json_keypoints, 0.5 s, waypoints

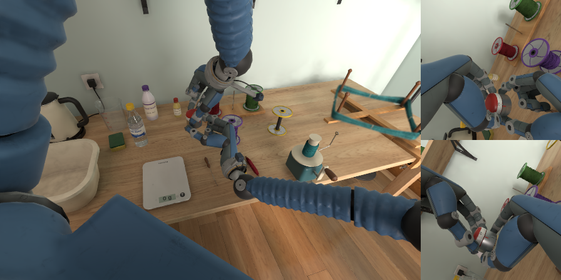R 599 403 170, -3 99 14, 100 3 0, 33, tips 26 33 198, 27 113 200, 11 70 107, -18 66 95. L 603 409 220, -26 45 -86, -86 -51 0, 54, tips 26 -31 198, 41 -111 200, 11 -110 200, -19 -69 90. Head 30 42. Camera 93 45 645, 64 37 -67, 50 -87 0
{"right": {"points": [602.9, 283.7, 153.6, 573.2, 401.7, 170.2, 625.8, 403.3, 170.0], "thumb": [25.9, 33.0, 197.9], "index": [27.0, 113.5, 199.8], "middle": [10.9, 69.6, 107.0], "ring": [-18.2, 65.6, 95.5]}, "left": {"points": [634.2, 355.7, 323.4, 571.4, 390.5, 220.4, 634.9, 427.7, 220.6], "thumb": [25.9, -30.8, 198.3], "index": [41.2, -110.8, 199.6], "middle": [11.5, -109.7, 199.8], "ring": [-19.3, -69.1, 89.6]}, "head": [0.524, 0.733]}

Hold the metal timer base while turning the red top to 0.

{"right": {"points": [602.8, 283.8, 153.4, 580.3, 402.1, 170.0, 618.9, 403.2, 169.9], "thumb": [28.3, 62.5, 191.1], "index": [31.3, 84.0, 192.6], "middle": [10.9, 71.8, 101.0], "ring": [-18.2, 68.1, 91.0]}, "left": {"points": [654.3, 375.5, 323.2, 587.0, 386.1, 220.1, 620.3, 434.6, 220.2], "thumb": [27.5, -44.2, 195.9], "index": [40.0, -103.4, 197.9], "middle": [11.5, -104.8, 198.5], "ring": [-19.3, -69.2, 89.5]}}
